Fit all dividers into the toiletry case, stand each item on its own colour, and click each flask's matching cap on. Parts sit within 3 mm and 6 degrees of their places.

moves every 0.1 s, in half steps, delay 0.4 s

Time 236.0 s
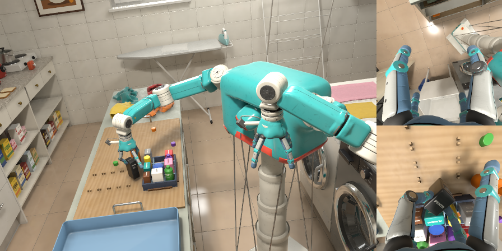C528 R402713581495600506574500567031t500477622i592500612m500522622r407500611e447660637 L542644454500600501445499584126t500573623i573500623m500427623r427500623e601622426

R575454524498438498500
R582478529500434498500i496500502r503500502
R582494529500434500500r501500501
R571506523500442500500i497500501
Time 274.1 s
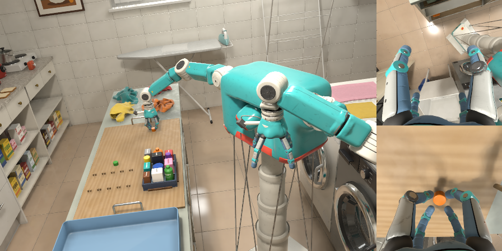C528 R415739698501600500569499573030t500479623i523500623m500522623r479500623e476652684 L542643454500600501445499584126t500573623i573500623m500427623r427500623e601622426

Rt500512494i484500493m500483492r517500491
Rt500522486i470500480m500469479r531500478
R500494502t500529479i462500468m500461467r539500466
R500472500t500528480i463500470r538500468
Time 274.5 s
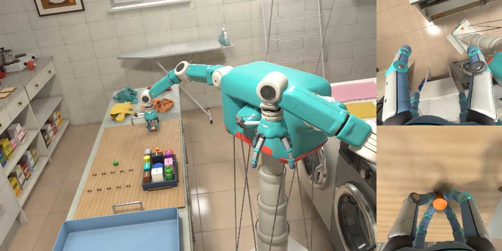C528 R415741698501600500569499573023t500482624i520500623m500519624r483500624e476652684 L542643454500600501445499584126t500573623i573500623m500427623r427500623e601622426

R502446498i464500471m500463469
R504422491
R505408478
R507408459
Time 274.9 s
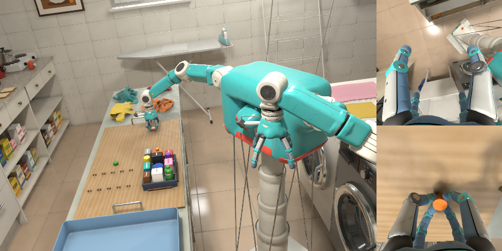C528 R415740698501600500569499573019t500484622i518500622m500517622r485500622e477650684 L542643454500600501445499584126t500573623i573500623m500427623r427500623e601622426

R511420440
R514436423
R515454411
R518472406498500500500
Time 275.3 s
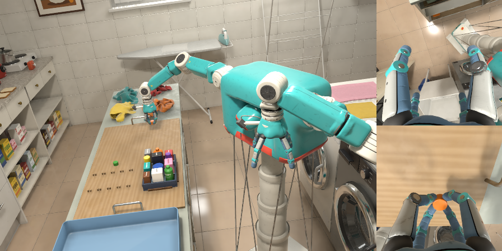C528 R416723695501600501568499573019t500484622i518500622m500517622r485500622e479632685 L542643455500600501445500584126t500573623i573500623m500427623r427500623e601622426

R517484402
R519492400
R519496400
R519498400
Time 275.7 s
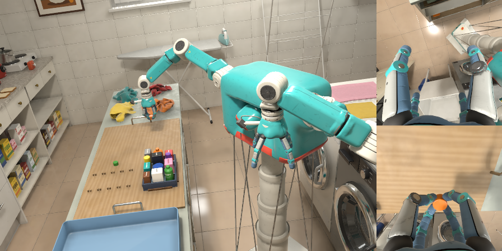C528 R419711677501600501568499573019t500484622i518500622m500517622r485500622e479617681 L542644454500600501445500584126t500573623i573500623m500427623r427500623e601622426

R519498400498498500500
R519498400
R519498400
R519498400500500498500
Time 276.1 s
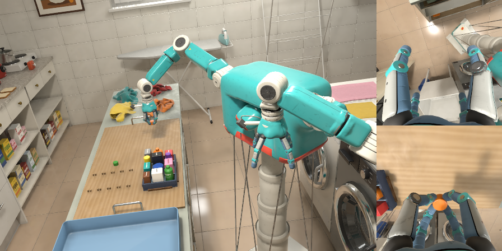C528 R423710655500600500568499573019t500484622i518500622m500517622r485500622e478619681 L542643454500600501446499584126t500573623i573500623m500427623r427500623e601622426

R521500399
R519502403
R517502410500498500500
R514502425
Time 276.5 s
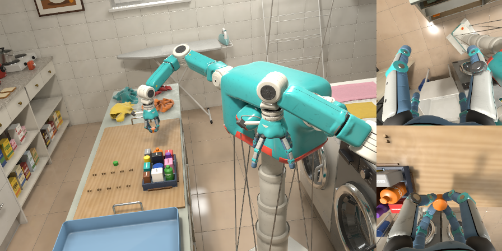C528 R427710633500600500568500574019t500484622i518500622m500517622r485500622e474636682 L542643454500600501445499584126t500573623i573500623m500427623r427500623e601622426

R514502442
R511506457
R508510470
R505506485
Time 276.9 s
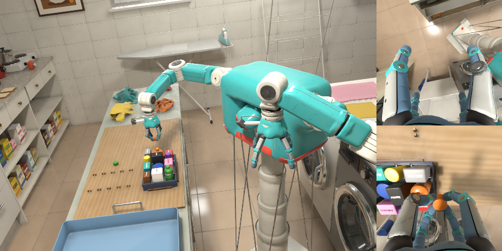C528 R430711612500600500567500574019t500484622i518500622m500517622r485500622e465651674 L542643454500600501445499584126t500573623i573500623m500427623r427500623e601622426

R501500496
hold
hold
R502498502
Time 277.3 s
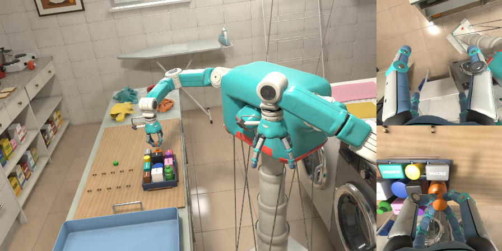C528 R432713604500600500567500574019t500484622i518500622m500517622r485500622e462656669 L542643454500600501445499584126t500573623i573500623m500427623r427500623e601622426

R502502502500500502500
R502506502
R502510502500500502500
R502510500
R502508500
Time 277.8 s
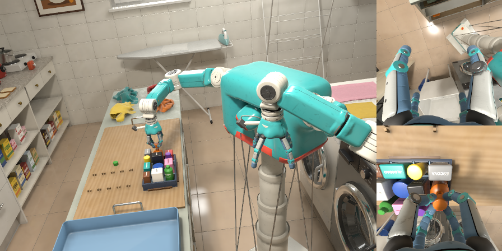C528 R432713603500600500567500574019t500484622i518500622m500517622r485500622e462656669 L542643454500600501445499584126t500573623i573500623m500427623r427500623e601622426

R500508502
R500508502
R500510502
hold
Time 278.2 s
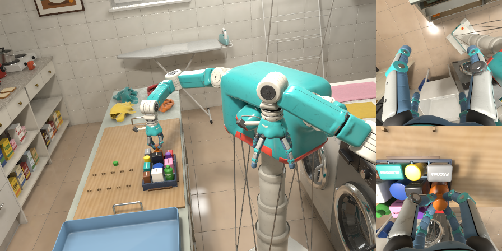C528 R432715603499600500567500574019t500484622i518500622m500517622r485500622e462657669 L542643454500600501445499584126t500573623i573500623m500427623r427500623e601622426

R502502502
R502498500
hold
hold
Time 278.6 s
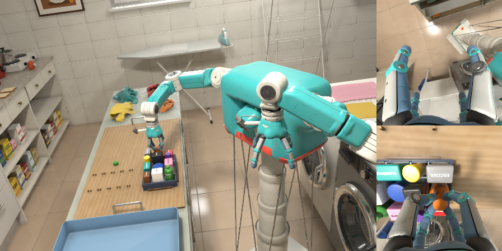C528 R432718603499600500567500574019t500484622i518500622m500517622r485500622e463658669 L542643454500600501445499584126t500573623i573500623m500427623r427500623e601622426

R500504502
R500512502
R502516502
R502522502502500500500
R502530502t500527481r537500470
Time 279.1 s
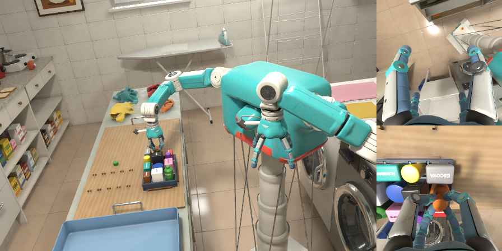C528 R432718603499600500567500574019t500484622i518500622m500517622r485500622e463659669 L542643454500600501445499584126t500573623i573500623m500427623r427500623e601622426

R502534502i464500472m500463470r537500468
R503532503
R503530503
R503518503
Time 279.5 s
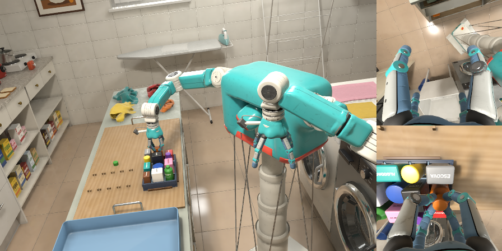C528 R432719603498600501567501574019t500485622i518500621m500517622r485500622e463659669 L543643454500600501445499584126t500573623i573500623m500427623r427500623e601622426

R503506503
R500504502
hold
hold
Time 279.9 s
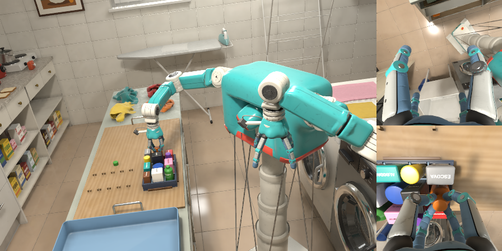C528 R432719603497600501567501574019t500485622i518500621m500517621r486500622e463659669 L543644454500600501445499584126t500573623i573500623m500427623r427500623e601622426

hold
R500498500500500500500
hold
hold
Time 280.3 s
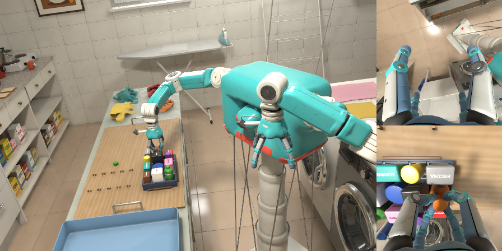C528 R432718603498600501567501574019t500485622i518500621m500517622r485500622e462659669 L543643454500600501445499584126t500573623i573500623m500427623r427500623e601622426

hold
R500500502t500524484i467500477m500467476r533500475
Rt500511495i484500493m500484493r516500492
Rt500499500i500500501m500500501r500500501
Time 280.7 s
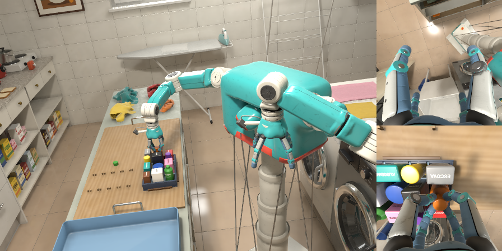C528 R432718603498600501567501574019t500485622i518500622m500517622r485500622e462659669 L542643454500600501445499584126t500573623i573500623m500427623r427500623e601622426

Rt500498500i501500500m500501500r499500500
Rt500497499i502500499m500502499r498500499
Rt500497500i503500499m500503499r497500499
Rt500494500i506500500m500505500r493500500
Rt500495501m500505501r492500501
Ri502500501r495500501
hold
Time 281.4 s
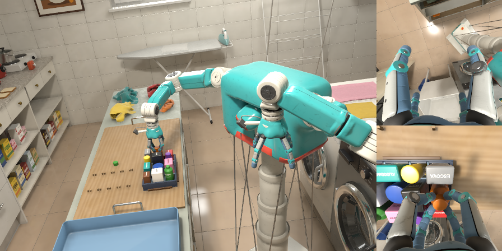C528 R432718603498600501567500574025t500481622i520500622m500520622r482500622e462659669 L542643454500600501445499584126t500573623i573500623m500427623r427500623e601622426

Rt500499500r499500500
hold
hold
R502500502
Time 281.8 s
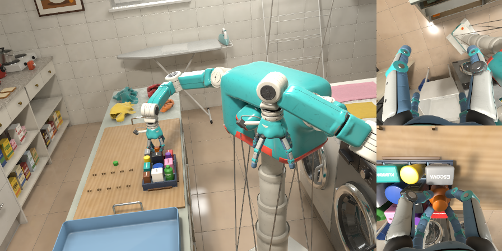C528 R432719603498600501567500574036t500475623i525500623m500525623r475500623e462659669 L542643454500600501445499584126t500573623i573500623m500427623r427500623e601622426

Ri501500500
R502484502
R500462502
R500452500
R500456500500500498500
R500472500
R502488502
